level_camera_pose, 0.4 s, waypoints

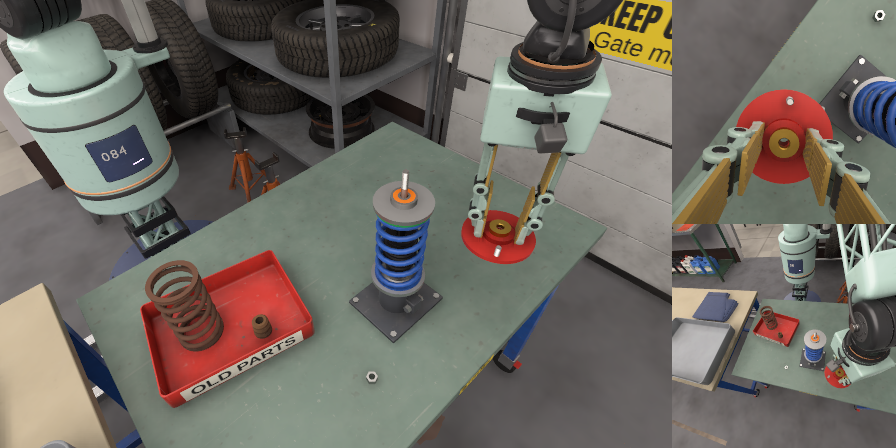R 230 452 434, 1 100 0, -95 1 32, 47. Camera 665, -4 71 70, 100 6 0
R557613358501600500405501532047

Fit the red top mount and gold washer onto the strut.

R539575359500600500406500533038
